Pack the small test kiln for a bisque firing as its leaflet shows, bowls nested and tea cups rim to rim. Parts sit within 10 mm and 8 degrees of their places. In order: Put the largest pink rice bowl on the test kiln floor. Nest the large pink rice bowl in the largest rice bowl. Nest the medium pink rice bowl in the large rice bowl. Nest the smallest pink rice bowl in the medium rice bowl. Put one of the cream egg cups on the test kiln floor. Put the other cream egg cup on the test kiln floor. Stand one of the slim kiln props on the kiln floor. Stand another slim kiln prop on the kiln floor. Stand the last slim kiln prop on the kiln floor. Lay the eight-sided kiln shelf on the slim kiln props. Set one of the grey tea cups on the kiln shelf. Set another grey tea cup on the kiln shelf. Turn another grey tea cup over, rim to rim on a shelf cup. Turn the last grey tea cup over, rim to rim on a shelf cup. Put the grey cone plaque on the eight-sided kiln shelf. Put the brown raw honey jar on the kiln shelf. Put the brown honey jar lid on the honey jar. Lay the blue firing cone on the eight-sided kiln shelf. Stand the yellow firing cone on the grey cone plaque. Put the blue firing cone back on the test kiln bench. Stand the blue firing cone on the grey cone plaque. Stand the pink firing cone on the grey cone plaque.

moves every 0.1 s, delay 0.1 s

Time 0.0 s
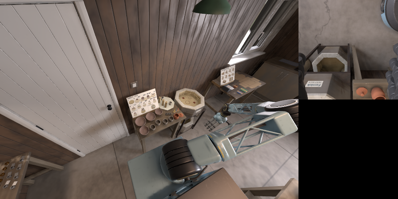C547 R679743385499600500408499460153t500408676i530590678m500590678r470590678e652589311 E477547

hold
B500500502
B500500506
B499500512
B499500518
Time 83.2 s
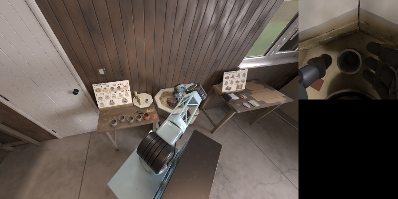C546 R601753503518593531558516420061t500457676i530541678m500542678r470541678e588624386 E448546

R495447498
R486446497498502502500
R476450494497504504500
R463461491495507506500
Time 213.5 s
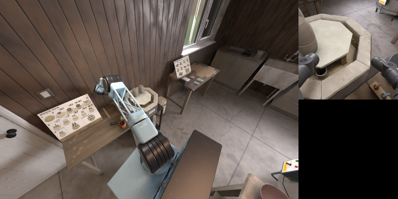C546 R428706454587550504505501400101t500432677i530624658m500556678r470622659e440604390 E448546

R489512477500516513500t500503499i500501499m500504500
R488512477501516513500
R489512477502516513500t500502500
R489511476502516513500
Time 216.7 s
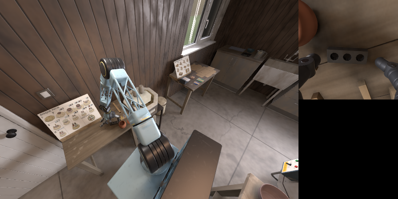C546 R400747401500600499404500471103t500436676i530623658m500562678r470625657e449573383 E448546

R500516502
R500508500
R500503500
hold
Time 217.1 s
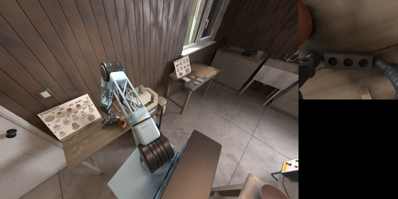C546 R400753402500600500404500471103t500436676i530623658m500562678r470625657e447579385 E448546

hold
Rt500504500m500497500
Rt500507500m500494500
Rt500510500m500490500
Rt500510500m500489500
Rm500490500
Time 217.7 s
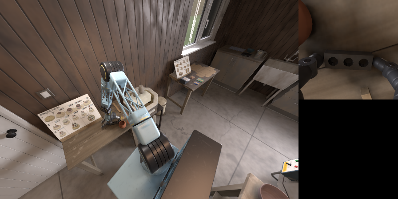C546 R400753402500600500404500471090t500443676i530623658m500556678r470625657e447579385 E448546

Rt500505500m500500499
Rt500496500i500501499m500496500r500499501
Rt500497500i500497502m500494500r500496504
Ri500494505r500493506
Rt500503500i500494505m500492500r500492506
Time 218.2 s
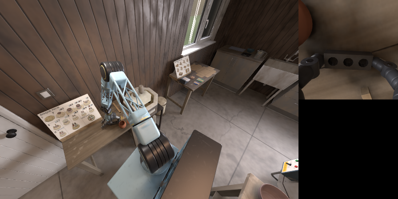C546 R400753402500600500404500471086t500444676i530623659m500554678r470624657e447579385 E448546

R500495500i500497502r500494505
R500487500t500505500r500494505
R501474501r500493505
R504460504i500502498r500498501
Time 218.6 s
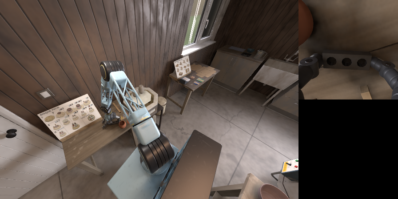C546 R401751402500600500404500471085t500442676i530612668m500550678r470616665e448577384 E448546

R508450508500499500500
R514447513500498500500r500499501
R522450520500498500500r500495503
R529457526499497500500r500496503
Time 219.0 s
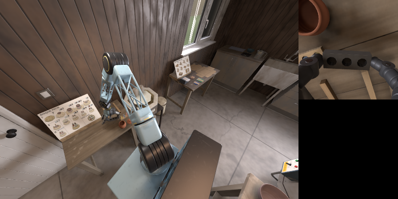C546 R403732405500600500405500469084t500443676i530608670m500550678r470613666e458563382 E448546

R535465532499496500500r500499500
R539474536499495500500r500499500
R541482538500495499500
R542489539500495499500r500497502
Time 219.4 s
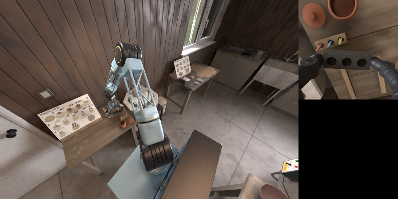C546 R417717417500600500407500464084t500443676i530608670m500550678r470609669e477554384 E448546

R543494540500495500500
R544498540500495500500
R544502540500495500500
R543505540500495499500
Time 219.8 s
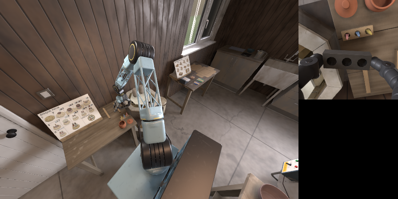C546 R434714433500600500410500457084t500443676i530608670m500550678r470606671e493555389 E448546

R544506540500495499500
R544507540500495500500
R544508539501494500500
R543508539501494500500
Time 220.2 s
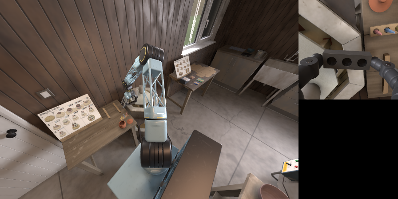C546 R452717449500600499413500450084t500443676i530608670m500550678r470606671e507562395 E448546

R543508539501495500500
R543508540500495500500
R544508540500495499500
R543507540501495499500
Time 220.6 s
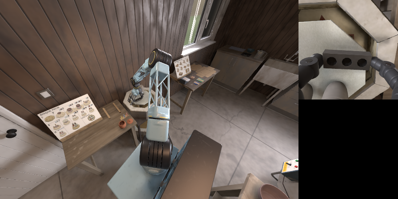C546 R470720465500600499417499443084t500443676i530608670m500550678r470606671e520570399 E448546

R542507538501495500500
R541507536501495500500
R535507531501496500500
R525505524501497500500
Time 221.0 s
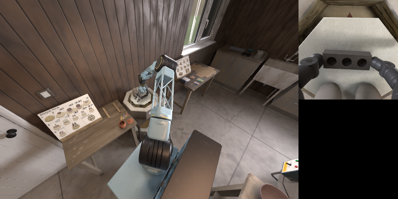C546 R487723481500600499422499437084t500443676i530608670m500550678r470606671e530581403 E448546

R515503514
R506500506
hold
hold
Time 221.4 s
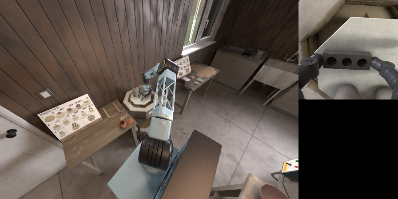C546 R494725488500600499424499435084t500443676i530608670m500550678r470606671e534587404 E448546

hold
R500500500
hold
R499502499
R498503498501500500500
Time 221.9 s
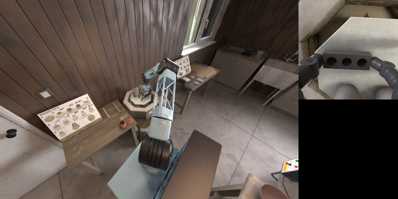C546 R494725488500600500424500435084t500443676i530608670m500550678r470606671e534586404 E448546

R497505498
R496504499502499500500
R497505498
R498504498501500501500
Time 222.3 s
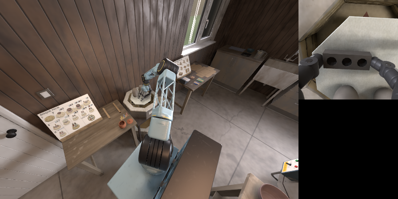C546 R493727487500600501424501435084t500443676i530608670m500550678r470606671e533586404 E448546

R499505499
R500505500
R500505500
R500503500
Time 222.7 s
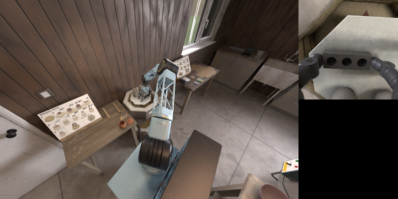C546 R493729487499600502424501435084t500443676i530608670m500550678r470606671e533587405 E448546

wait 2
R500500499
hold
Rt500502500i500503498m500497500
Rt500501500i500501500m500499500
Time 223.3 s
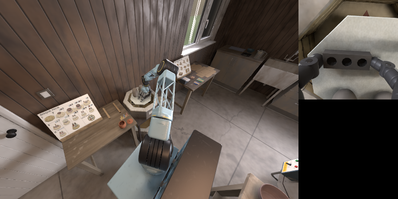C546 R493730487499600502424501435084t500443676i530608670m500550678r470606671e533588405 E448546

Rt500499500m500501500
hold
Rt500498500i500499500m500501500
Rt500498500i500501500m500501500
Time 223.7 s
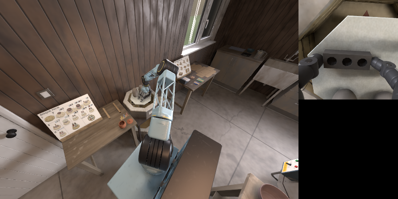C546 R493730487499600502424501435087t500442676i530608670m500552678r470606671e533588405 E448546

Rt500495500m500505500
Rt500494500i500509494m500508500r500509494
Rt500496500i500512491r500514490
Rt500499500r500514490
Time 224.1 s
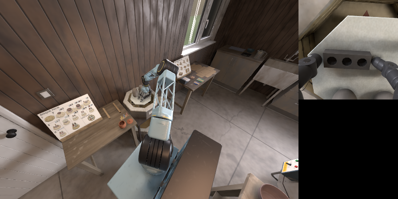C546 R493730487499600502424501435097t500437676i530612667m500557679r470610668e533588405 E448546

Rt500501500i500506495r500510492
Ri500505496r500506495
R499493499500499500500i500505496r500504497
R498480498500496500500i500505496
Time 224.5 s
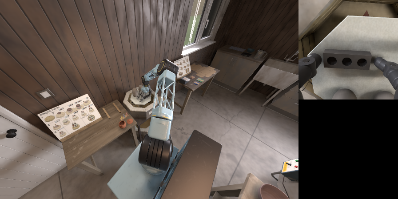C546 R493730487499600502424501435099t500438676i530620661m500560679r470623659e533588405 E448546

R494468491500492500500i500504497r500501499
R485464477500486500500r500501499
R477470464500482499500
R471480455499481499500
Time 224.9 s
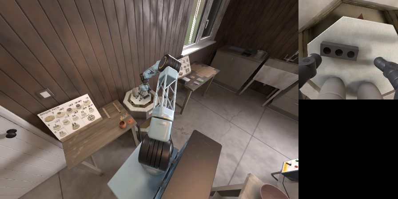C546 R489718481499600502434501425099t500438676i530624658m500560679r470623659e534579401 E448546

R468490451499482500500
R467497450499484500500
R467501450499485500500
R467504450499485500500
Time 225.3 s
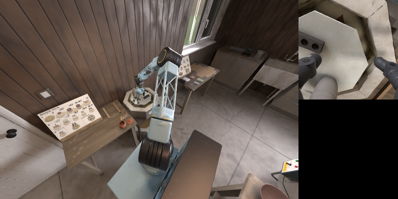C546 R476714461499600502455502411099t500438676i530624658m500560679r470623659e532567395 E448546

R468507451499485500500
R468508451499486500500
R468509451499487500500
R467510451499487500500
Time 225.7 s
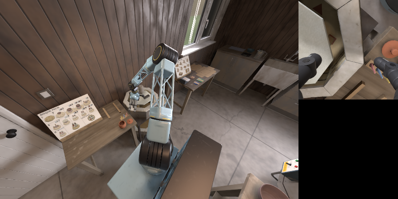C546 R463717441499600502474501403099t500438676i530624658m500560678r470623659e524561393 E448546

R468511451499487500500
R468511451499487500500
R468511450499487500500
R468511450499487500500
